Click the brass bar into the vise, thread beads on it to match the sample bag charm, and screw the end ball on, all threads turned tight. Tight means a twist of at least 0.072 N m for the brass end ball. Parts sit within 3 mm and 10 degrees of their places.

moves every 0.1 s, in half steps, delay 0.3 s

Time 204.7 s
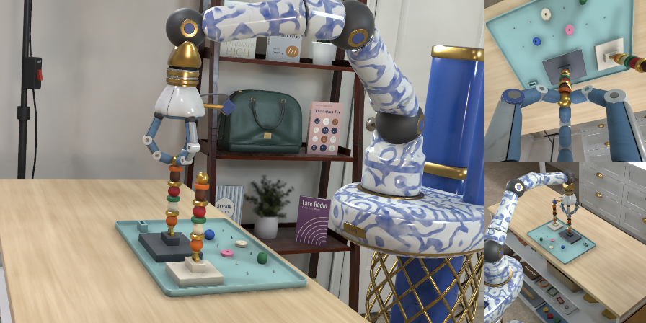C510 R474556540500600500451500413016t500483632i513508632m487508632e552483564

R502500499500606500500
R502500499498606501500e507516483
R504498498498606501500
R504498498500604500500
R504500498500606500500
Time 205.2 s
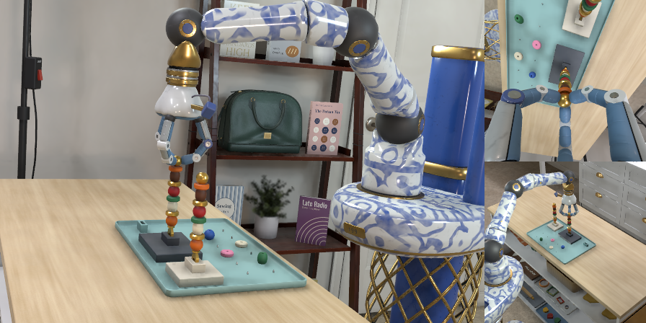C510 R474556540500600500400500493016t500483632i513508632m486508632e553487560

R503498496500606500500e505516484
R503498496500606500500
R503500496500606500500
R502500499499606503500
R503500496499606503500e506516486
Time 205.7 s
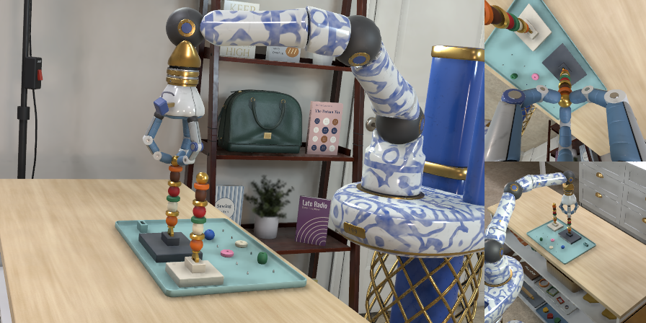C510 R474556540500600500438500579016t500484632i513508632m486508633e554491556

R503498496500606500500
R501500497500606500500
R501500497500606500500e501518488
R501500497500606500500
R501500497500606500500
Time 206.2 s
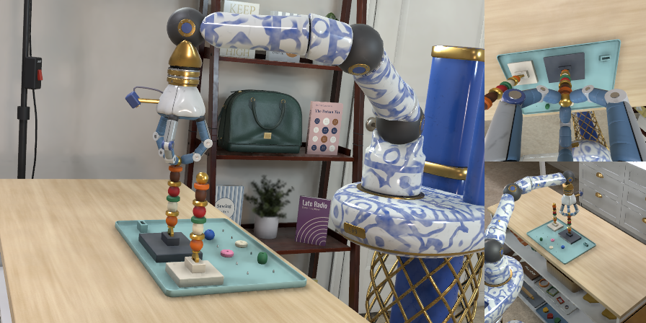C510 R474556540500600500532500595016t500484632i514508633m487508632e555495553

R501500497498600501500e501514493
R501500497500562500500
R499500498500522500500
R500500500
hold
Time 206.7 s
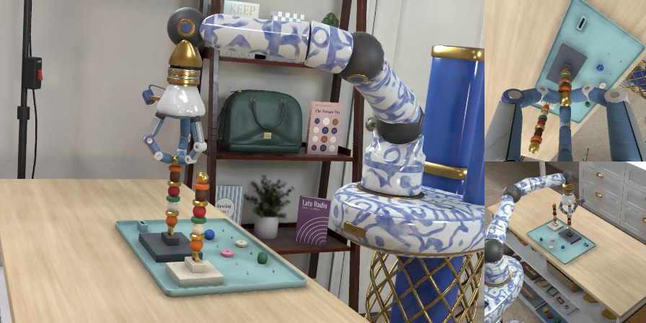C510 R474556540500600499595500531015t500484632i515507633m488507631e555498550

hold
R500500500500494500500t500503498i494496496m503497498
R500500500500484500500t500501499i498499499m501499499
R500500500502464499500t500499500i501500500m500501500
R499500498502440499500t500499500i501501500m499501500
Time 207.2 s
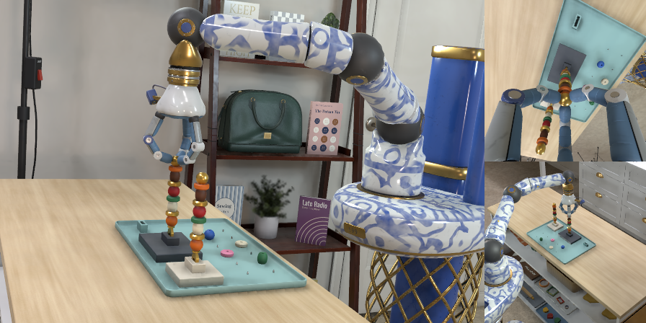C510 R474556540500600499596500528016t500484632i515507633m487507631e555499550

R499500498500418500500t500498500i502501500m498501500e500492504
R500500500500400500500t500498500m498501500
R500502500500394500500i501500499m498501500
R501500502500392500500e499486507
R501500502500392500500
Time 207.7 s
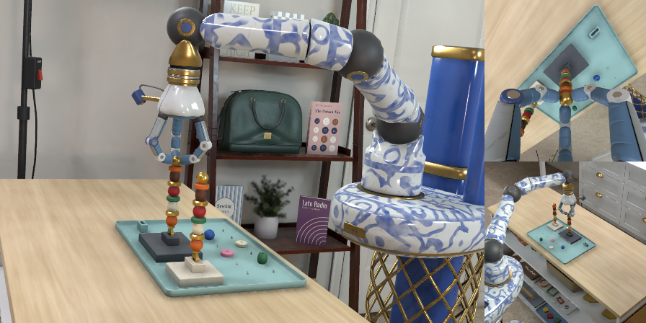C510 R474556540500600500570500571020t500482632i517509634m486508631e555497551

R500500500502392499500m499501500
R498498501502392499500
R498498501500390500500e498486510
R500500500500392500500
R502500499500392500500
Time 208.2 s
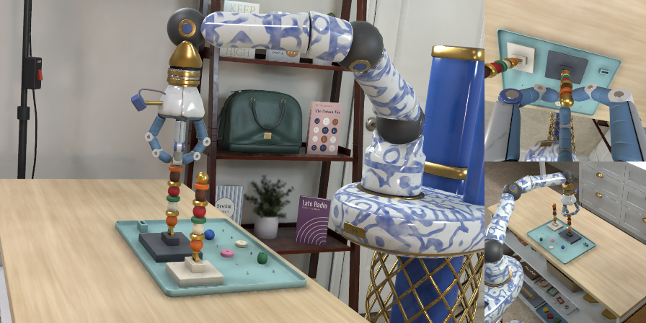C510 R474556540500600500477500597023t500481632i518509633m484509632e555493553

R501500502500392500500
R498500501502392499500e496488513
R500500500502392499500
R500500500501392497500
R501498502499392498500e496488513
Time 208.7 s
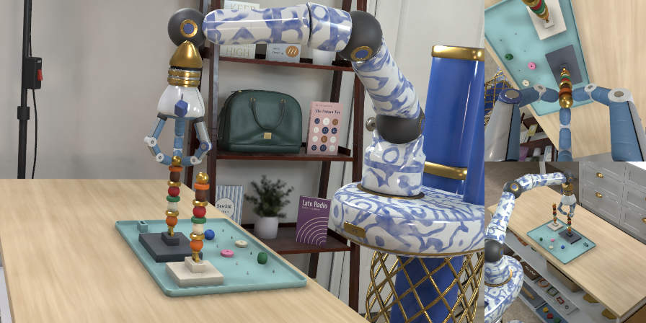C510 R474556540499600500405500533023t500480632i518509633m483509632e554488557

R500498500500392500500
R502500499500394500500i500501500
R500500500500392500500
R498500501502392499500m500500501
R500498500502392499500e494492514
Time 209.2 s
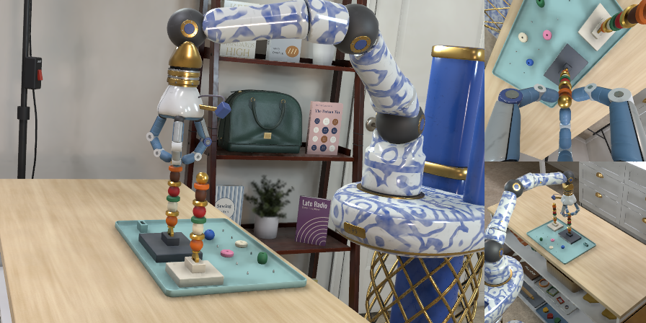C510 R474556540500600500422499438023t500480632i518509633m483509632e553485561

R500500500500392500500
R500500500500392500500
R500498500500390500500i499500500
R500500500502392499500e494494514
R500500500502392499500
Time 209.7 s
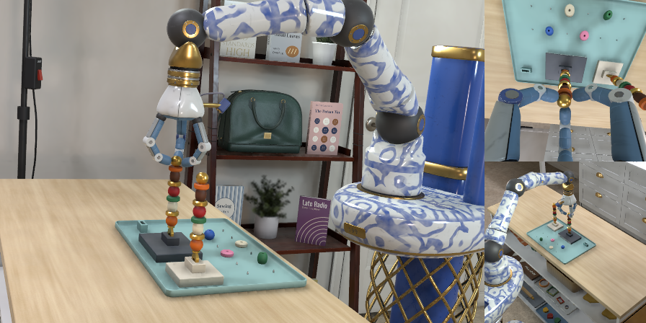C510 R474556540500600499510500401024t500480632i518510633m483510633e551482565

R500500500500392500500m499500500
R501500502499392498500
R501500502500400500500e493494513
R500498500500436500500
hold
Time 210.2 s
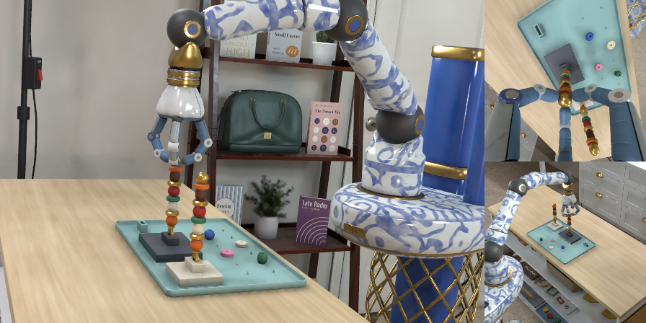C510 R474556540500600499590500456023t500480632i517510633m483510633e549479570

hold
hold
R500500500500504500500t500505501i495497500m505498500
R500500500500508500500
R500500500500516500500
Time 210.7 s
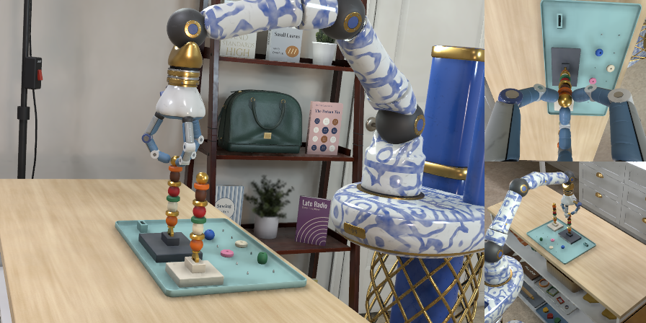C510 R474556540500600499600500493024t500480632i517510633m482510633e548478572

R500500500500526500500t500500499i499499499m501500499
R502502499500546500500t500502498i496498497m503498498
R502502499500566500500t500504497i493496495m506496496
R500500500500586500500t500506496i491495494m507495495
R500500500500600500500i492496495
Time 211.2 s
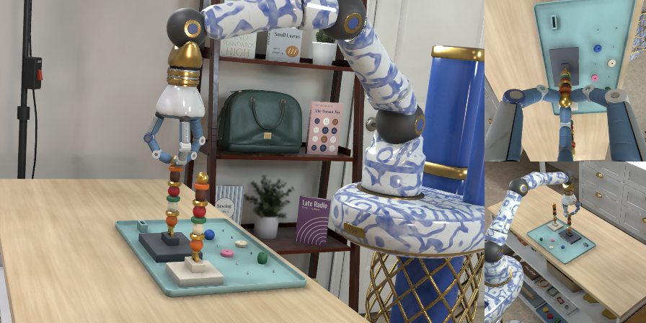C510 R474556540500600499597500477018t500483633i515508634m486509633e548479572

R500500500500604500500e511510477
R500500500500606500500i493496496m506497496
R501498497501606502500
R500500500501606502500
R500500500498606501500
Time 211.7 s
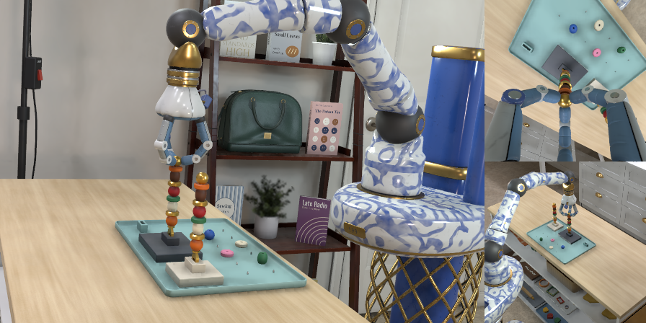C510 R474556540500600500547500412016t500483632i513508632m486507632e550480568

R500500500498606501500e509512482
R500500500500606500500
R502500499500606500500
R502500499501606502500i495496497m507496495
R502500499501606502500e508516480
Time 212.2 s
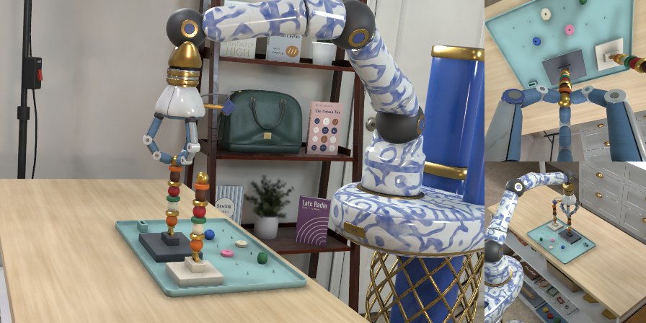C510 R474556540500600499452499412016t500483632i513508632m486508632e552483564

R502500499500606500500
R502500499500606500500
R502500499500606500500e504518482
R502500499498606501500
R502500499500606500500
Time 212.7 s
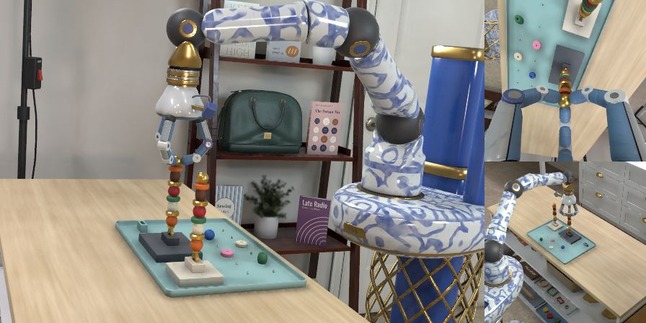C510 R474556540500600500400500492016t500484632i513508632m486508632e553487559

R502500499500606500500
R501500497501606502500e505518484
R502500499500606500500
R501500497500606500500
R502500499500606500500e503518487
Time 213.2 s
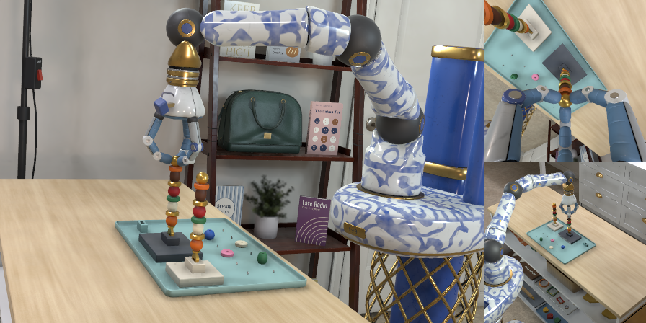C510 R474556540500600499439500579016t500484632i513508632m486508632e554490556

R501500497500606500500
R501500497500606500500
R502500499500606500500
R502500499500606500500e504518489
R501500497498606501500
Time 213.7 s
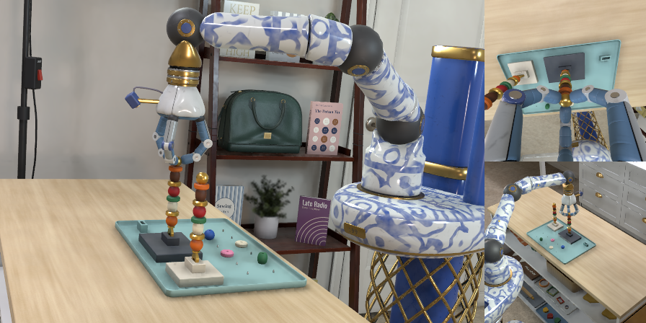C510 R474556540500600500532500595015t500485632i514508633m487508632e555495552

R501500497500600500500
R502500499500562500500
R500500500500522500500t500504498m504495497
hold
Ri492496495
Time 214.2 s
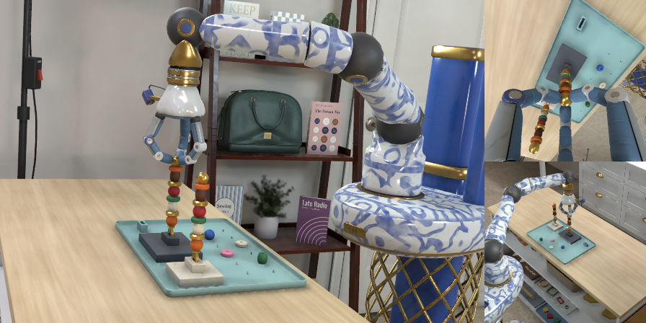C510 R474556540500600500595500531015t500484632i515507633m488508631e555499550

Rt500503498i494497496m504497497
R500500500500494500500t500501499i498499499m501499499
R500500500500484500500t500499500i501500500m500501500
R500500500500464500500t500499500i502501500m499501500e502500499
R500502500500442500500t500498500i502501500m498501500
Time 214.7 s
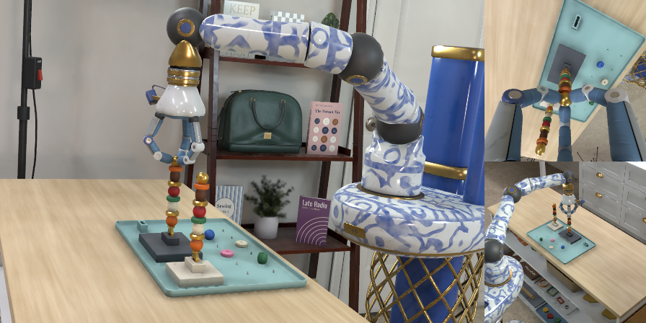C510 R474556540500600500596500528015t500484632i515507633m487507632e555499550

R500502500500420500500t500498500i503501500m498502500
R500500500500402500500t500498500e501488506
R500498500500394500500m499501500
R500500500500392500500
R500498500500392500500e497486508
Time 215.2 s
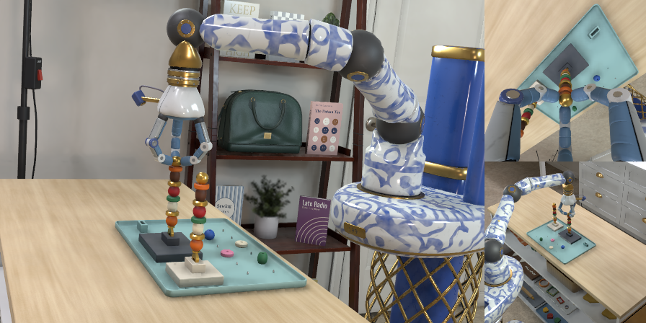C510 R474556540500600500570500571021t500481632i518509633m485508632e555497551

R500500500500390500500i500501500m499500500
R500500500500392500500i499501500m499501500
R501498502500392500500
R500498500502392499500e496488511
R500500500502392499500m499500501
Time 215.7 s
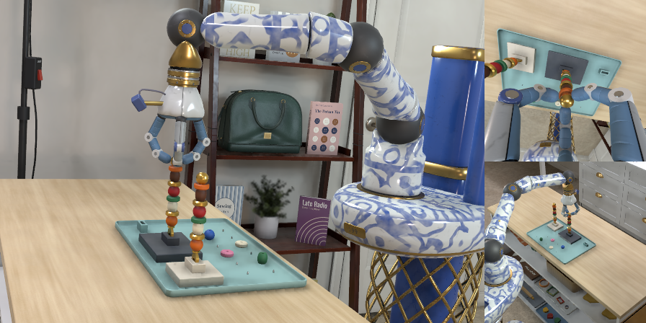C510 R474556540500600499477501597023t500480632i518509633m484509632e555494553

R500500500500392500500
R499500503500390500500e497484513
R500500500500392500500
R499500498502392499500
R500498500502392499500
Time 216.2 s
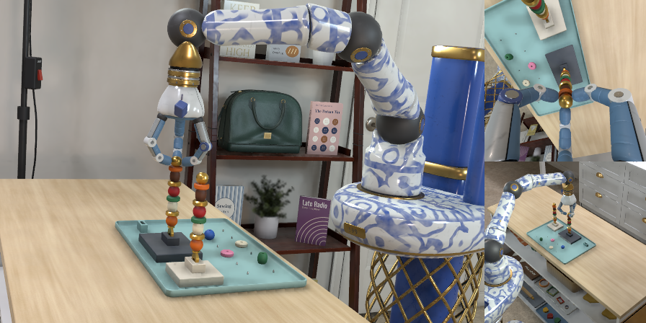C510 R474556540500600500406500533024t500480632i518510633m483510633e554489557

R501498502499392498500e494490514
R501500502499392498500
R500500500500392500500
R498500501502392499500
R500500500502392499500
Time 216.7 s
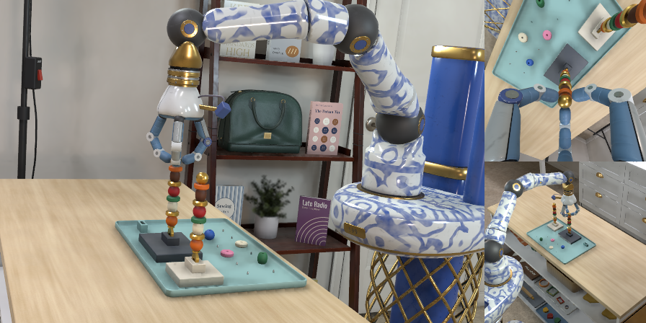C510 R474556540500600499422500438024t500480632i518510633m483510633e553485561

R500500500500392500500e496488513
R501500502500392500500
R500500500500392500500
R500500500500392500500
R500498500500392500500e494494514
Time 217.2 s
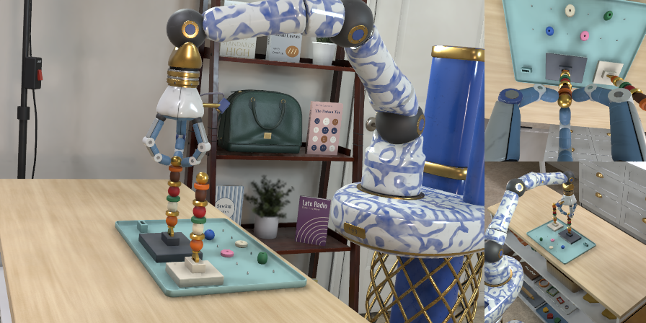C510 R474556540500600500511500401024t500480632i517510633m483510633e551482565

R500498500500392500500
R500500500502392499500
R500500500502398499500
R500500500500436500500
hold
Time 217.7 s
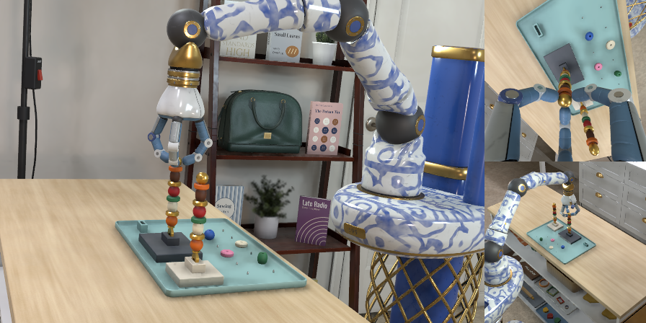C510 R474556540500600499590500456024t500480632i517510633m483510633e549479570

hold
hold
R500498500500504500500t500505501i495498500m505498500
R500498500500508500500
R500500500500516500500t500505500i495498500m505498500
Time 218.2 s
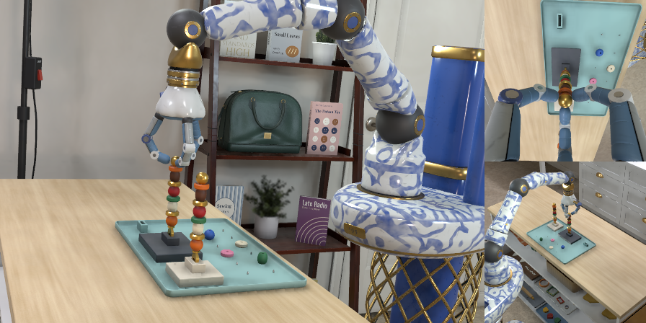C510 R474556540500600500600500493024t500480632i517510633m483510633e548479573

R500500500500526500500t500500499i499499499m501499499
R500502500500546500500t500503497i494496496m505497496
R502502499500568500500t500507495i489494492m509494493e507504483
R502500499500588500500t500510494i486493490m512492491
R500500500500600500500
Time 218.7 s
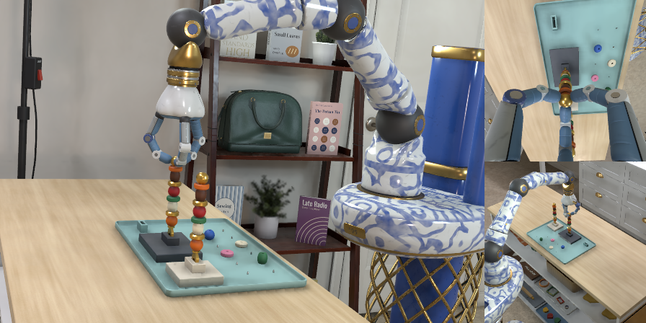C510 R474556540500600500597500477018t500483633i515509634m486508633e548479572

R500500500498606501500t500509495i488493491m511494492
R502500499498606501500e512512478
R502500499500608500500
R502500499500608500500
R502500499500606500500
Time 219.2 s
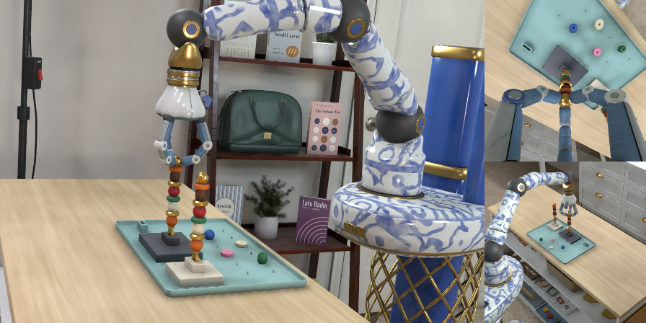C510 R474556540500600499545500411015t500484632i513508632m487507632e550480568

R502500499500608500500
R501500497498608501500e508512480
R502500499498608501500
R502500499498608501500
R501500497500608500500
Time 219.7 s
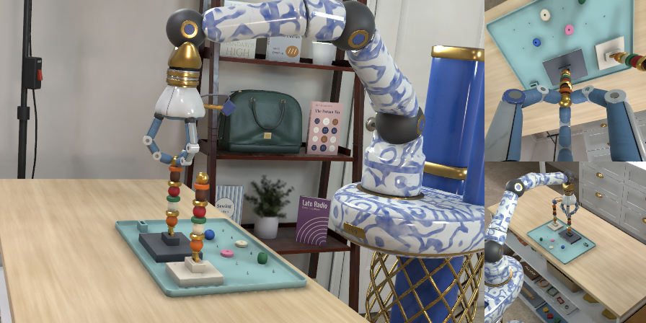C510 R474556540500600500449500414015t500484632i513508632m487507632e552483563

R501498497500608500500e506518481
R501498497499606503500
R501498497499606503500
R501498497498608501500
R501498497500608500500i489491491m512493491e504520485
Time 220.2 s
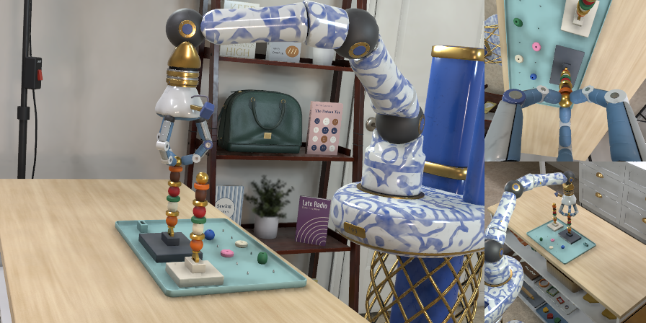C510 R474556540500600500400500497015t500485632i513508632m487507632e553487559

R501498497500608500500
R501498497501608502500
R500500500501608502500
R501500497501608502500e504518487
R499498498500608500500
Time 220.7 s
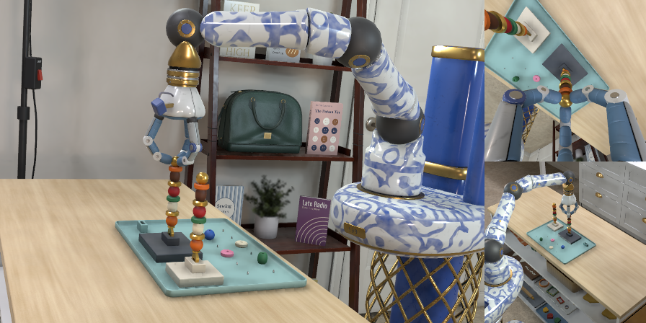C510 R474556540500600500443501582015t500485632i514508632m487508632e554491555

R499498498500608500500
R500500500501602502500t500507496i486494490m510491491e503516487
R502500499501562502500
R502500499500524500500i484497490m509489491
Rt500506497i485498491m507489493
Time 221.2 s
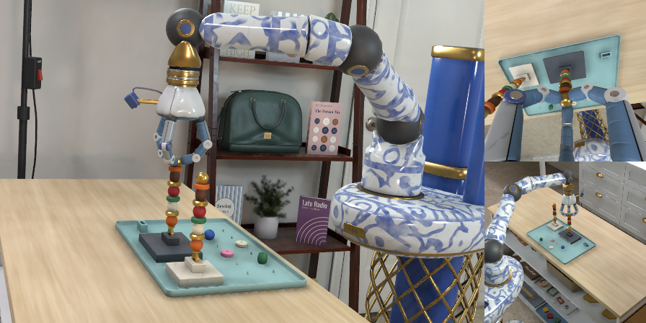C510 R474556540500600500538500592015t500486632i516505633m489510632e555495552

Rt500506496i484498490m508488491
R500500500500506500500
R500500500500538500500i483498490m508488491
R502498499500574500500
R502498499500592500500e502518490
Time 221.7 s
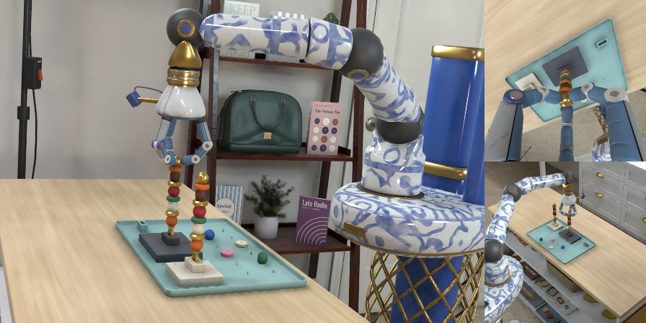C510 R474556540500600500556500583015t500485632i516505633m489510632e555497551

R501500497500590500500
R501500497501556502500
R500500500500522500500
R500500500500504500500
Rt500508496i484498490
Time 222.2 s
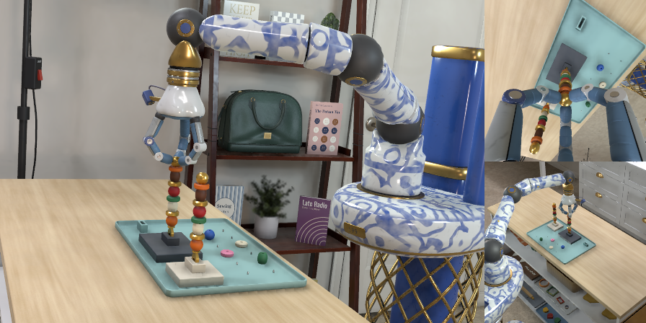C510 R474556540500600500595500531015t500484632i515506633m488508632e555499550

Rt500506497i487498493m507493495
R500500500500494500500t500502499i495499498m502497498
R500500500500486500500t500499500i501500500m499500500
R500500500500466500500t500498500m499501500
R500502500500444500500t500498500i502501500m498501500
R500502500500424500500t500497500m498502500
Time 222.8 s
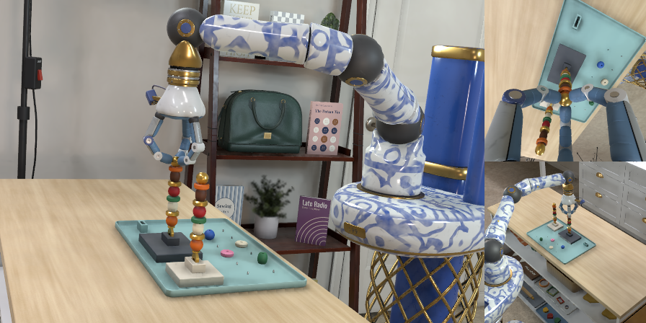C510 R474556540500600500596500529015t500484632i515506633m487508632e555499550

R500500500500412500500i502501500e500492504
R500498500500406500500t500499500
R500500500502404499500
R500498500500406500500m499500500
R500498500500406500500i499501499e501488506
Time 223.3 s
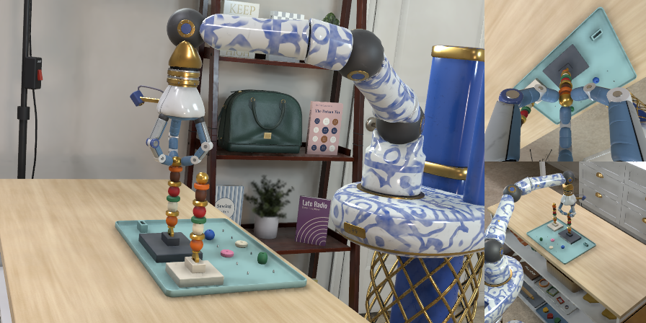C510 R474556540500600499566501575022t500481632i518508633m485509632e555497551

R501500502500404500500m499500500
R500500500500404500500
R500500500500406500500i499501500m499500501
R500498500500404500500e497490508
R500500500502404499500t500499500i500501500
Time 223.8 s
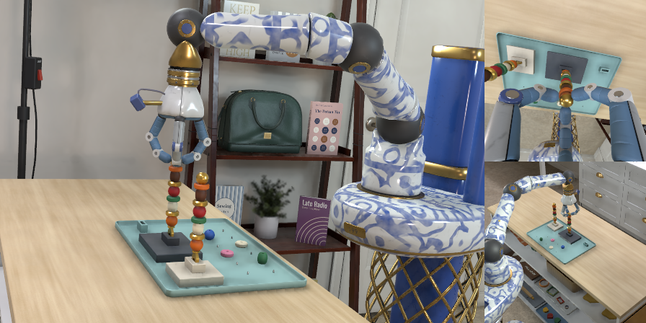C510 R474556540500600500483500599023t500481632i518509633m484510632e555493553

R500500500502412499500
R500500500500444500500
hold
R500500500500496500500
hold
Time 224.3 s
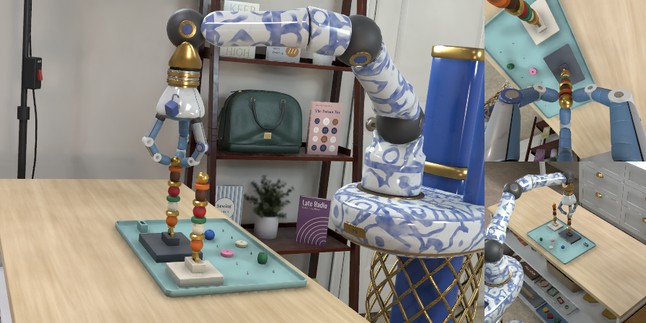C510 R474556540500600500414500551024t500480632i517510632m483510633e554490556

hold
R501498502500504500500t500503500i498499500m503499500
R501500502500508500500t500505500i496498500m505498500
R500500500500516500500t500505500m505497500
R500500500500528500500t500504500i496498500m500500499
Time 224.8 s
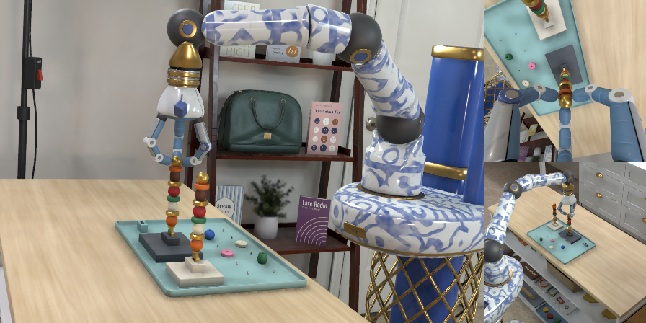C510 R474556540500600500409500542024t500480632i517510632m483510633e554489556

R500500500500548500500t500499500i499500500m502499499
R499500498500566500500t500503497i494497496m507496495e502514490
R500500500498576501500t500506495i490495492m512493492
R502500499498580501500t500509494i487493490m514490490
R502498499500582500500
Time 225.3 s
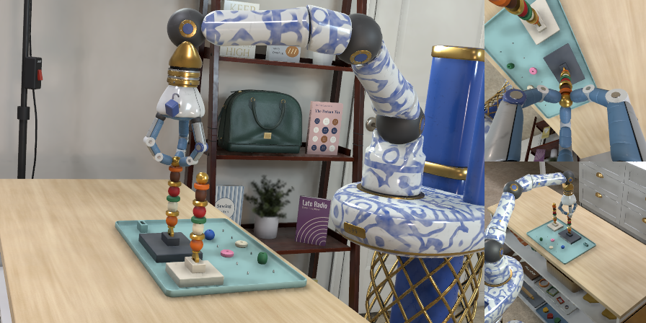C510 R474556540500600500421500562018t500484633i515508633m485509633e554490556

R501498497500584500500t500507496i488496493m510490492e501518488
R499498498500584500500t500508496i485497492m510487491
R500500500500578500500t500506496i487499493m507486492
R502500499500550500500t500508495i486499492m508484490
Rm508483490
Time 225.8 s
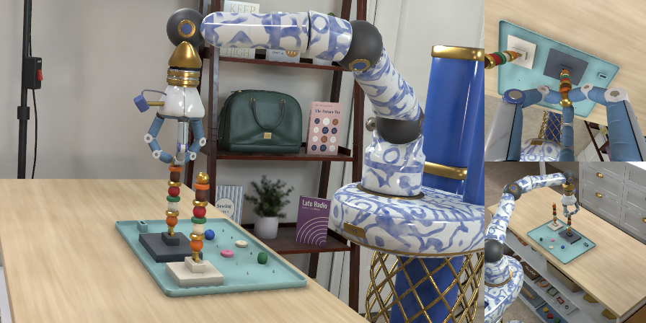C510 R474556540500600500484500599016t500485631i515505632m489512632e555494553

Ri486500492
hold
R502500499500506500500i486500492m507482489
R502500499500532500500
R502500499498558501500
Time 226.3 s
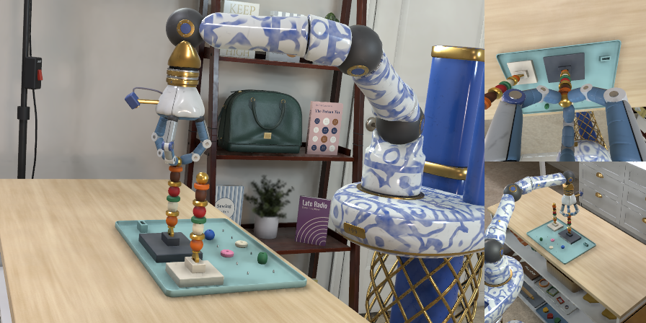C510 R474556540500600500521500598015t500484632i514505632m489513633e555495552

R503500496498572501500m507481489e504514489
R501500497501570502500
R501500497500544500500t500509494i485497491m510490492
R502502499500516500500
Rm512493492
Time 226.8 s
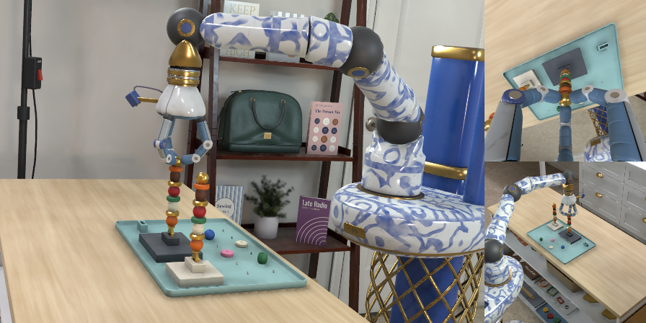C510 R474556540500600499554501584015t500484632i514508632m486505631e555497551

hold
Rt500506496i489497494m509495494
Rt500502499i496499498m503498498
Rt500499500i501500500m499500500
R500502500t500498500i501501500m499501500
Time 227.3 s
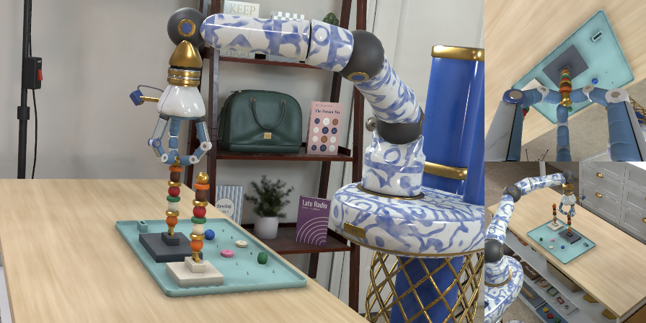C510 R474556540500600500570500572016t500485632i515507632m485503632e555498551

Rt500498500i501501500m498501500
Rt500497500i502501500m497502500
Rt500494500i505503500m494504500
Rt500489500i510507500m491508500
Rt500489501m492509501
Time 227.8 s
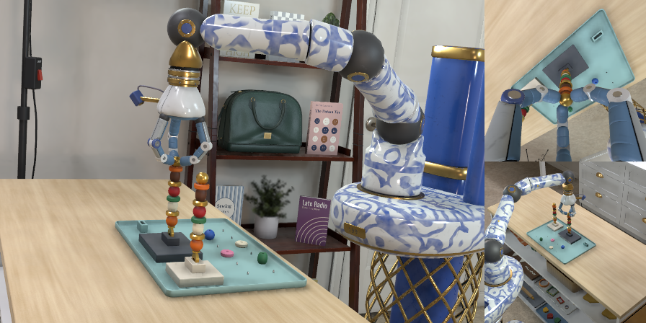C510 R474556540500600500570500572019t500483632i517508632m484504632e555498551

Ri505504501
Ri502502500
Rt500499500m499502500
R500498500
R500494500
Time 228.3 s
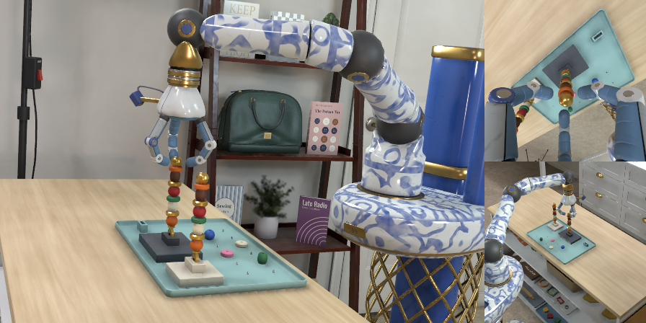C510 R474556540500600500569500572042t500471633i526514632m475513632e555498551

R500486500
R501470502
R500452504
R502432517
R504422534
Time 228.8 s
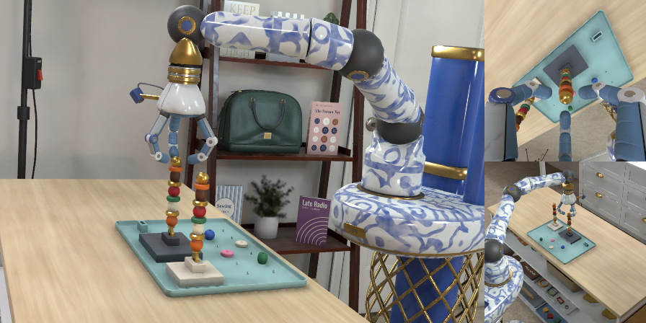C510 R474554540500600500569500572044t500470633i526515632m474515633e555497551

R506430548
R505450554e501476515
R503470541
R502484526
R502494513
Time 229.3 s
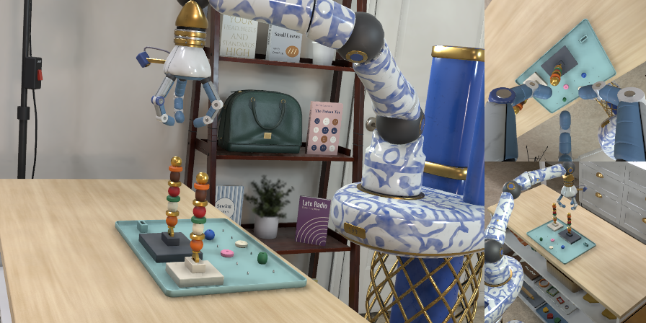C510 R475537548499600499569501572044t500470633i526515632m474515633e555489556

hold
R500500500
hold
hold
hold
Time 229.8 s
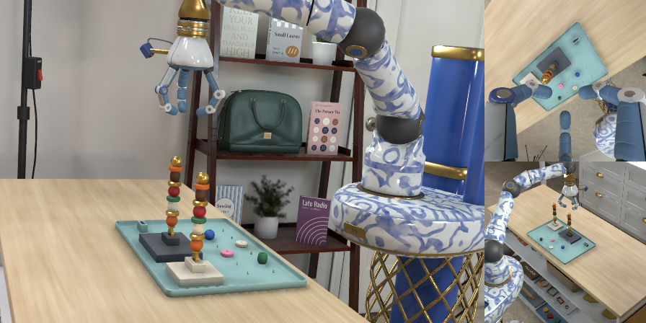C510 R476534553500600500569501572044t500470633i526515632m474515633e556487557

hold
hold
hold
hold
hold
